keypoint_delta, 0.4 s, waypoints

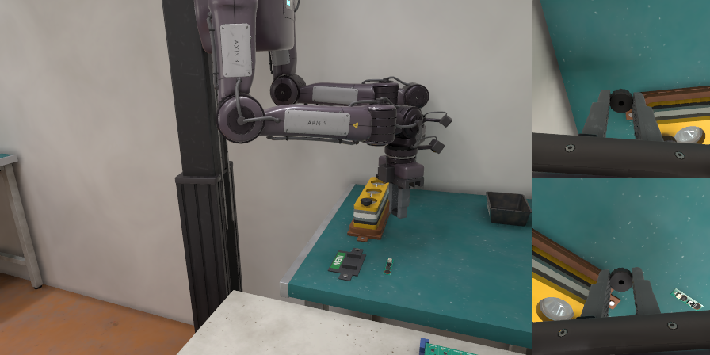R 287 373 855, 1 100 0, 27 0 -96, 23. L 395 353 1098, 0 100 0, -58 0 -82, 24. Base. Camera 446, -2 31 95, 100 5 0

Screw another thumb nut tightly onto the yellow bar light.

R499475504478499473517500528 L501496500505501506494501492 B500500500
